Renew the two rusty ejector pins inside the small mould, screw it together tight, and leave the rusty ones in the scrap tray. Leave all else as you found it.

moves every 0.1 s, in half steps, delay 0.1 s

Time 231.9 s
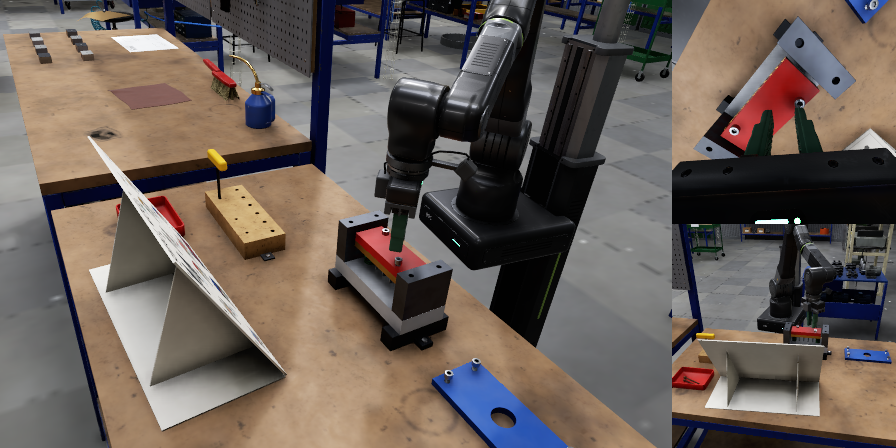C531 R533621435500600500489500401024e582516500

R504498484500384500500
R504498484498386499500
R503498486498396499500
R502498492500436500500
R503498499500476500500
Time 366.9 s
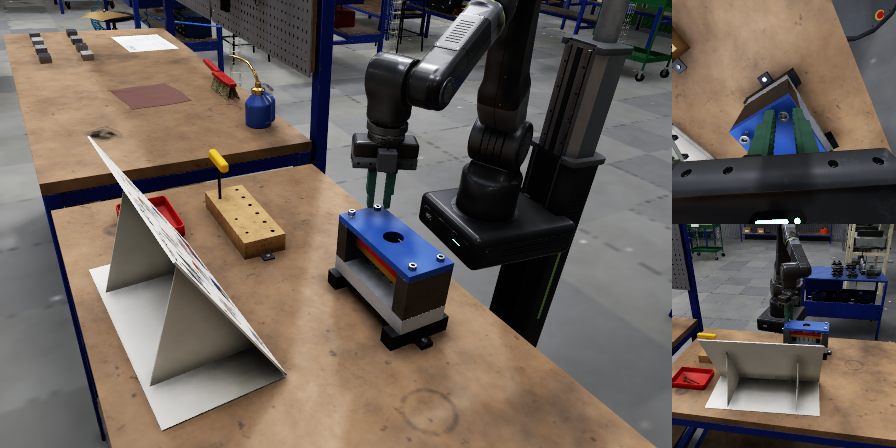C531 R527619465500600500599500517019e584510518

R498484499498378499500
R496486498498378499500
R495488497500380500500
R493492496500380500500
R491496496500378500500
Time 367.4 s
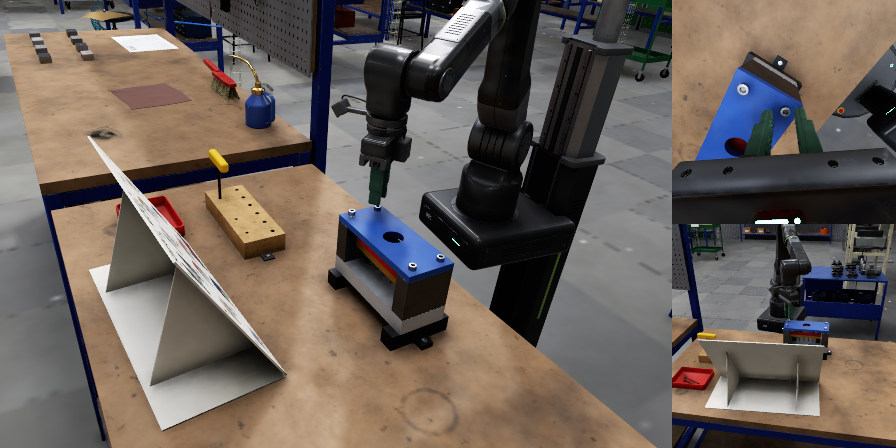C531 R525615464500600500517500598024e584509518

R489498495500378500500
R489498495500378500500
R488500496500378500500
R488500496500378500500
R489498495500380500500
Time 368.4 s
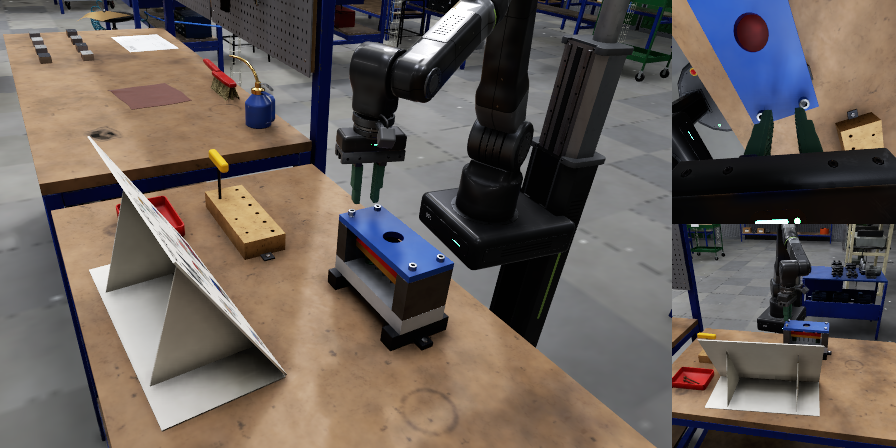C531 R520614461500600500407500463024e581511515

R489498495500378500500
R489498495500380500500
R489498495500380500500
R489500495500378500500
R489498495500380500500
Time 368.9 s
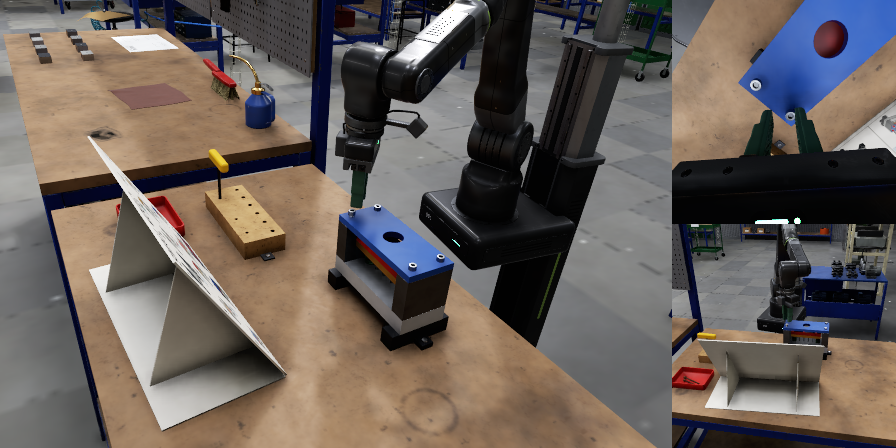C531 R516614459500600500492500400024e578512512

R491498496498390499500
R496498500498430499500
hold
R501498503499496502500
hold
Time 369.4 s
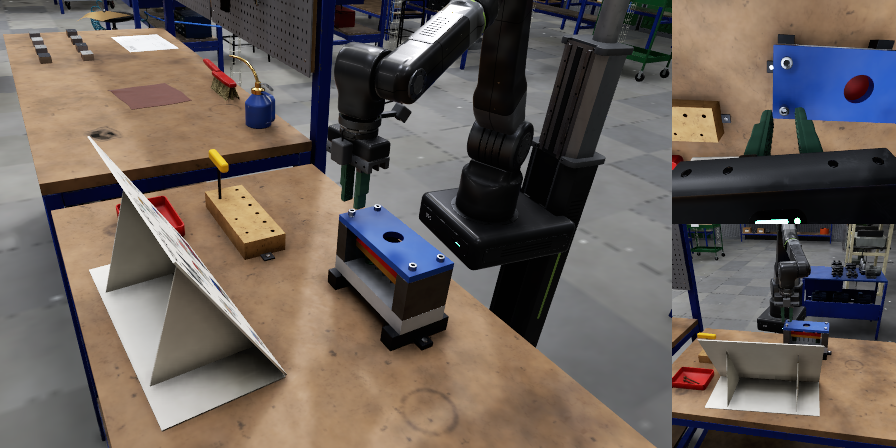C531 R514614458500600500562500422024e577513511

R502498501500500500500
hold
hold
R501512503
R501524503
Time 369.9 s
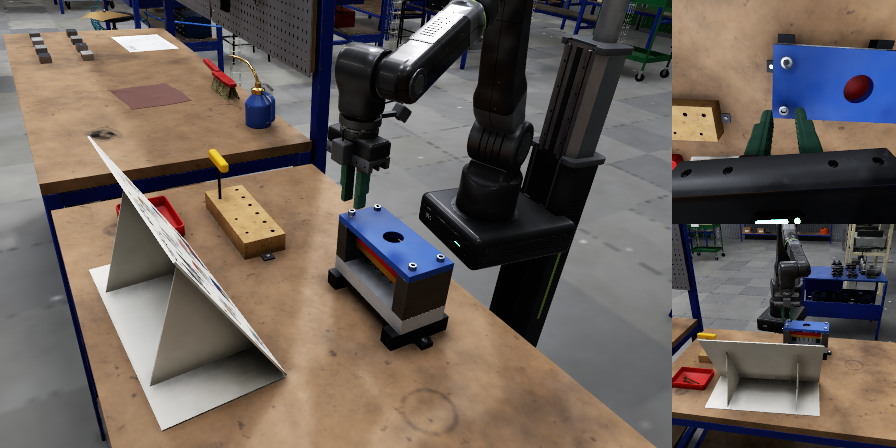C531 R514614458500600500563500422024e577513511

R501528503
R501520503
R501510503
hold
hold
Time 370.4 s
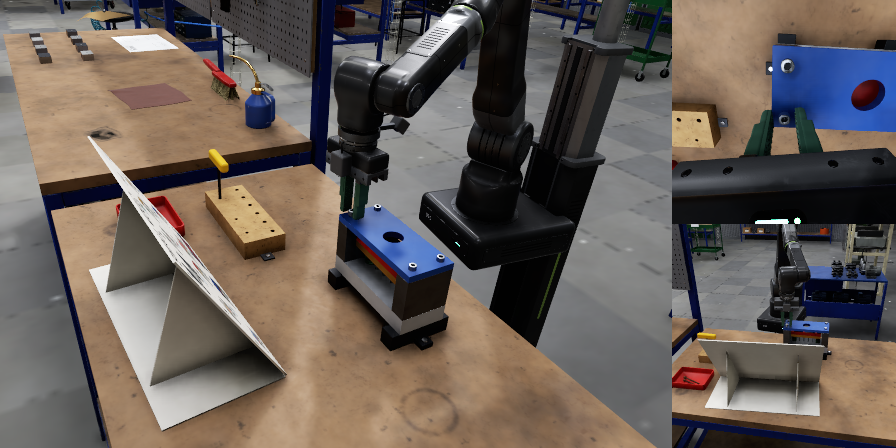C531 R514620458500600500563500422024e575514509

R502498501500500500484
hold
hold
hold
hold
hold
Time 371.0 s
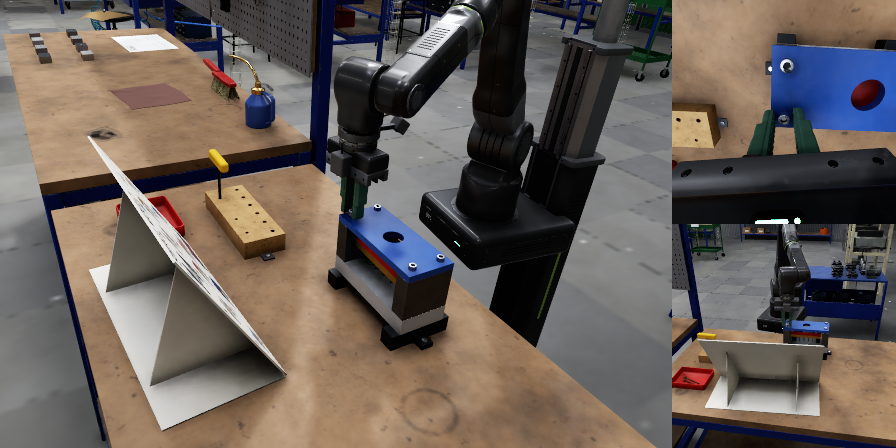C531 R514620458500600500563500422013e575514509

hold
hold
R501500503500550500500
R501500503500600500500
R501498503500620500500
R501498503500620500500
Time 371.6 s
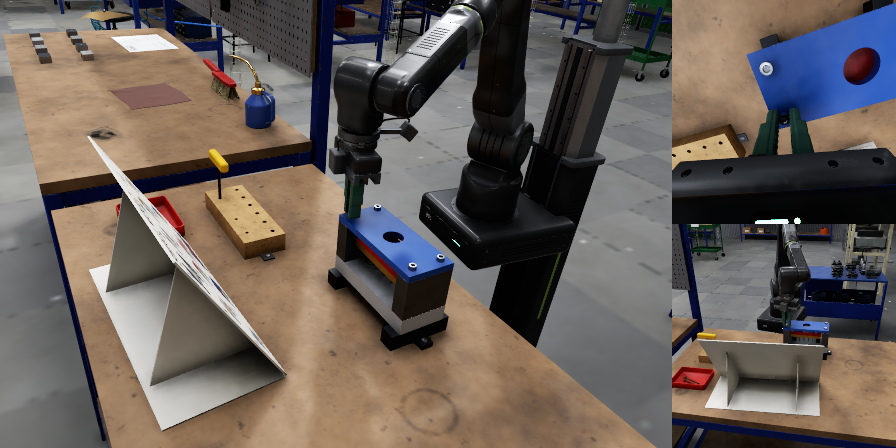C531 R514620458500600500521500402012e575514509

R501498503500622500500
R501498503500622500500
R501498503500622500500
R501498503500622500500
R501498503500622500500
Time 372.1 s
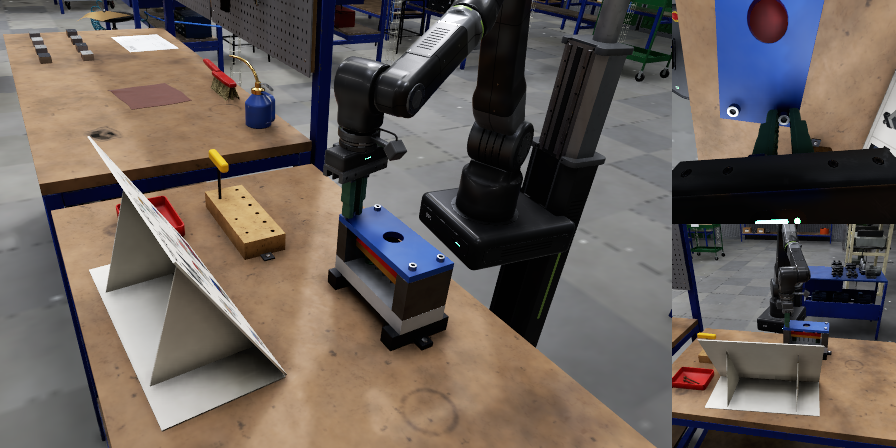C531 R514620458500600500421500438012e576514509

R501498503500622500500
R501498503500622500500
R501498503500622500500
R501496503500622500500
R501496503500622500500
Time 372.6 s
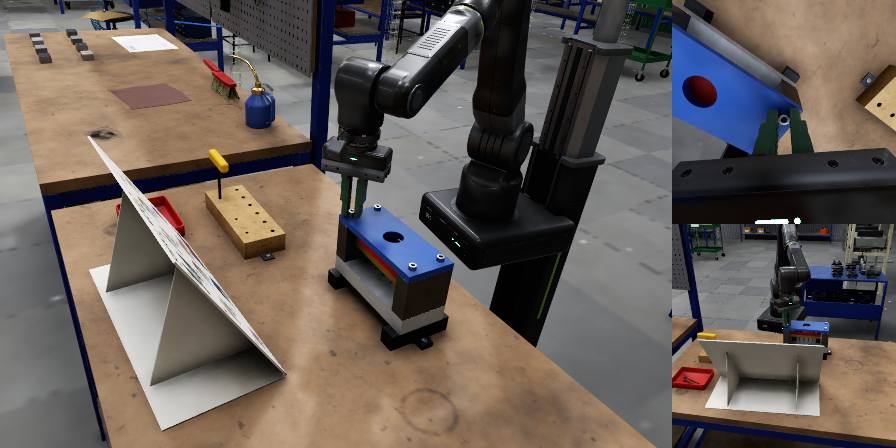C531 R514620458500600500410500544012e576514509

R503496504500624500500
R503496504500624500500
R503496504498622499500
R503496504498622499500
R501496503500622500500
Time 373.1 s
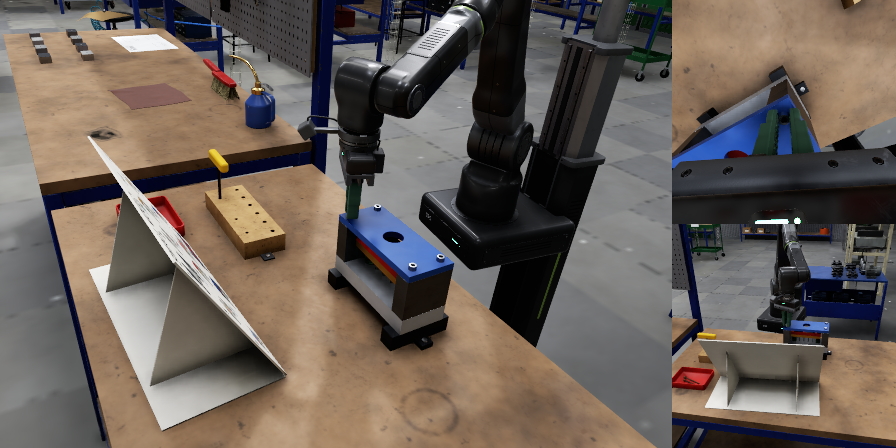C531 R514620458500600500501500600012e576514509

R501496503501622498500
R501496503500622500500
R501494503500622500500
R501494503500622500500
R501494503499622502500
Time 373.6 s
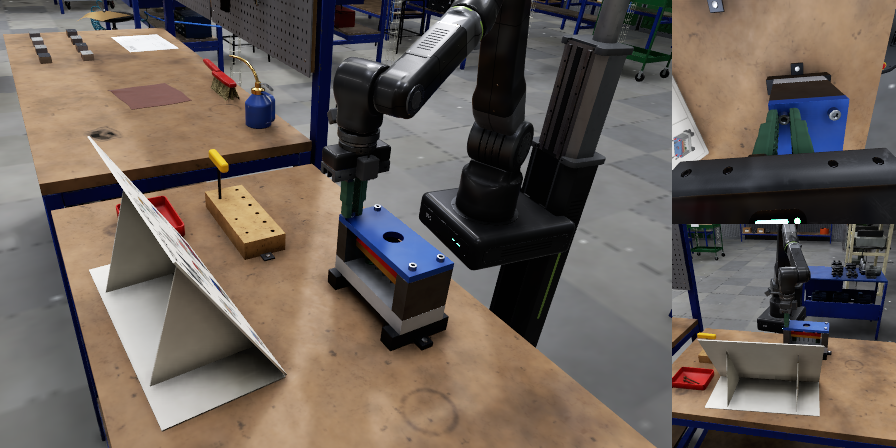C531 R514620458501600500595499532012e575514509

R501494503499622502500
R501494503500614500500
R501494503500572500500
R501494503499528502500
hold
